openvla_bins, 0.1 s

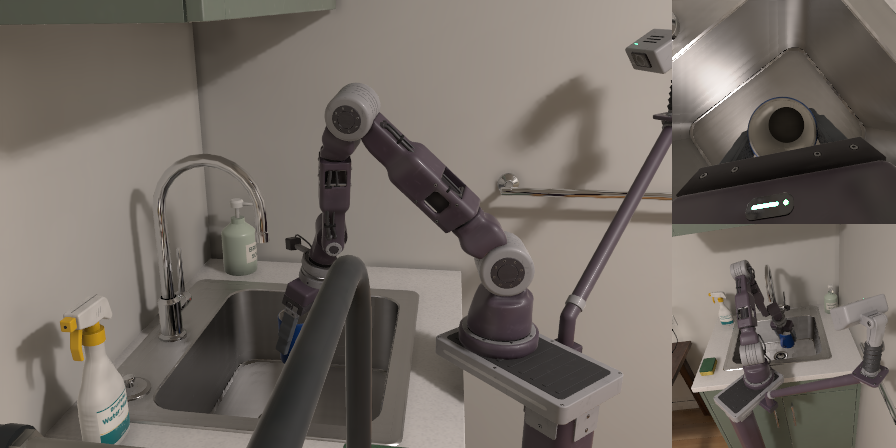R -77 221 1295, -27 83 49, 56 -28 78, 78. Camera 1520, -2 -95 -32

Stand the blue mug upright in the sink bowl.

120 142 125 128 121 126 153
